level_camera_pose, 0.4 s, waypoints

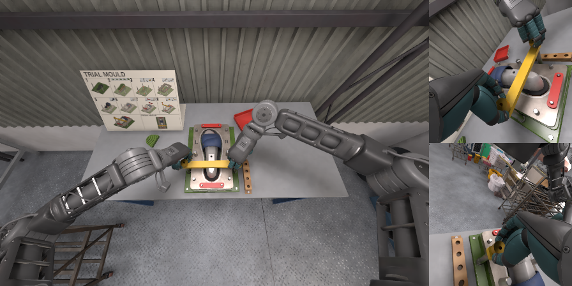R 96 538 189, 1 100 0, -67 1 -74, 24, tips 15 28 124, 24 65 125, 6 67 125, -10 40 64. L -120 539 186, 0 100 0, -59 0 -81, 23, tips 15 -26 124, 24 -65 125, 6 -65 125, -10 -40 64. Base. Head 0 63. Camera 673, 0 89 45, 100 0 0
R524635297501600500433501426024t500500500i500500500m500500500r500500500 L470635296500600500441500419023t500500500i500500500m500500500r500500500 B500500500 E500500

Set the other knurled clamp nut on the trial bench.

R524634297501600500433500426009t502520494i499490497m499490496r500500496 L470634296500600500441500419008t502479494i498511497m500509496r500500496
